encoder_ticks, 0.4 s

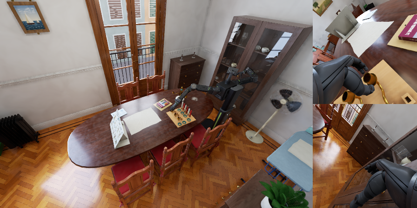R joints 58 134 -67 90 -43 61 133, 215 -644 343, 0 0 -100, 100 0 0, 81, tips 13 -10 103, 18 89 104, 3 90 105, -11 90 102, -24 88 86. L joints 98 40 123 66 -98 -26 -24, 299 769 93, -1 -5 -100, -7 -100 5, 40, tips 13 -13 104, 20 -66 105, 5 -65 105, -8 -34 55, -18 -33 50. Torso joints 704. Base. Camera -795 1778 1497, 63 -41 -66, -52 -85 3
2713,3573,1281,3074,1562,2747,3565,81,13,-10,103,18,89,104,3,90,105,-11,90,102,-24,88,86,3159,2504,3451,2804,929,1758,1776,40,13,-13,104,20,-66,105,5,-65,105,-8,-34,55,-18,-33,50,704,0,0,2048

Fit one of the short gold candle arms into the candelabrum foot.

2712,3573,1286,3072,1563,2750,3566,81,13,-10,103,18,89,104,3,90,105,-11,90,102,-24,88,86,3153,2510,3467,2798,929,1769,1773,39,12,-13,104,20,-65,105,5,-65,105,-8,-34,54,-18,-33,50,702,0,0,2048
